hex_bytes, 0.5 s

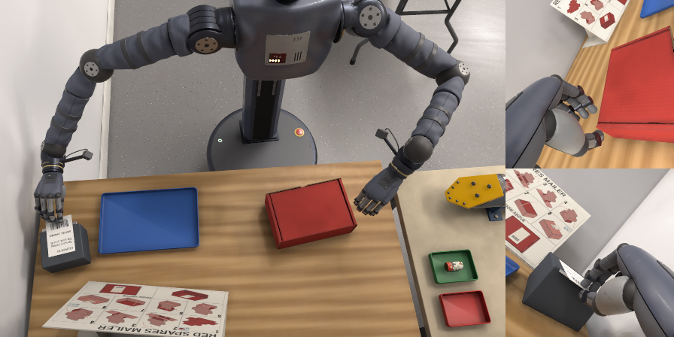R -532 1304 416, 5 62 -79, 16 -78 -60, 1, tips 15 40 124, 20 57 125, 4 57 125, -13 52 122, -28 53 109. L 373 1222 455, -13 98 -12, 72 18 67, 25, tips 15 -27 125, 21 -67 126, 4 -67 126, -12 -68 122, -27 -70 109. Base. Camera 1383, 3 91 41, 100 -4 0

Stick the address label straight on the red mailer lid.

7E28AA742800800800FFF80080080080080080080080080080C7F57F5800800800800800800800800800BCE800800800800800800800800800800800800800800800800800800
